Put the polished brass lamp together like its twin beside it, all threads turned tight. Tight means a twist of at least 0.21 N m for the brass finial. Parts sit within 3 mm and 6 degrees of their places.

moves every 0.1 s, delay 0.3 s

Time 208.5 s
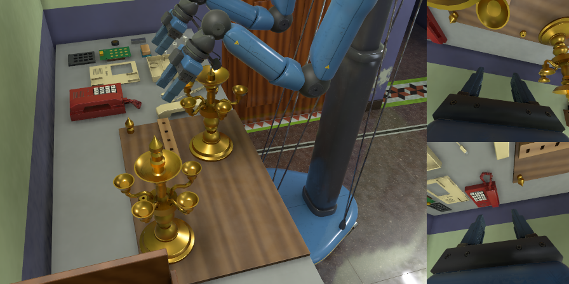C541 R453674570437575482528500404059e560660601 L467663483438576480531500405060e572658497

L487544475499501501500
L489544476
L489545477
L488545477
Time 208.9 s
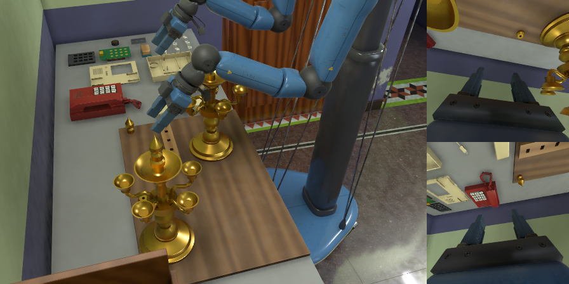C541 R453674570437575482528500404059e560660601 L460681472437576481528500404060e573658495

L489546477
L489546477500501500500
L490545479
L490542480
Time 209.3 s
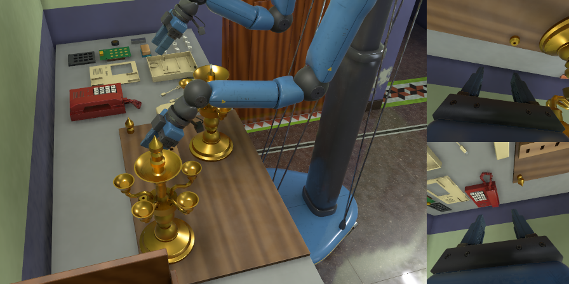C541 R453674570437575482528500404059e560660601 L455700461437575482528500404060e570658492

L492537484
L495527490
L498516495
L500506499
